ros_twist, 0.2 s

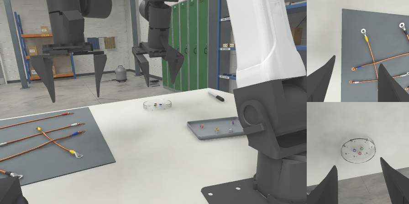R 457 -243 940, 34 4 -94, -12 99 0, 75. L 270 -35 964, -2 -1 -100, -8 100 -1, 75. Camera -141 -97 1042, 95 -19 -26, -21 -98 -6

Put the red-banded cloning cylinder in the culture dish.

right_twist: {linear: {x: -0.029, y: -0.004, z: 0.013}, angular: {x: 0.00, y: 0.00, z: 0.00}}
right_gripper: {position: 0.075}
left_twist: {linear: {x: 0.000, y: 0.000, z: 0.000}, angular: {x: 0.00, y: 0.00, z: 0.00}}
left_gripper: {position: 0.075}
